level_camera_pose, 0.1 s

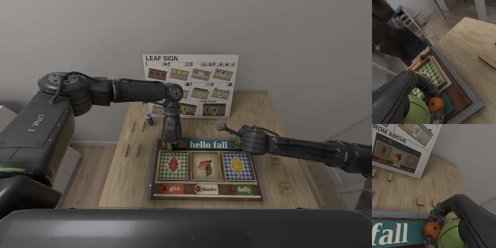R 229 557 279, -2 100 0, 50 1 87, 23, tips 14 25 124, 24 62 126, 6 65 125, -10 42 56, -22 42 51. L -72 556 281, 0 100 2, 7 -2 100, 23, tips 15 -27 124, 24 -65 125, 6 -66 124, -10 -42 56, -22 -42 51. Base. Head 0 56. Camera 1404, 0 83 56, 100 0 0
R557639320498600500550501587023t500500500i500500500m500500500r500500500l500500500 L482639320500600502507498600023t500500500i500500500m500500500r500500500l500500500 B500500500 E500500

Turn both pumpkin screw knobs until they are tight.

R557639319499600500561501579008t503518495i497490496m499489496 L482639320500600502520498598009t502481494i499509497m500509497l501501501 E501500
